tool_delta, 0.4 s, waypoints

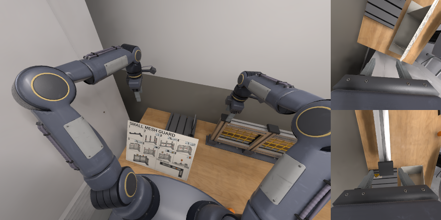R 348 508 417, 0 100 0, -30 0 -95, 70. L -143 437 494, 0 100 0, 2 0 -100, 60. Base. Camera 838, 0 75 66, 100 0 0

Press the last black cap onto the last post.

R500500482 L500500500500500500500 B500501500
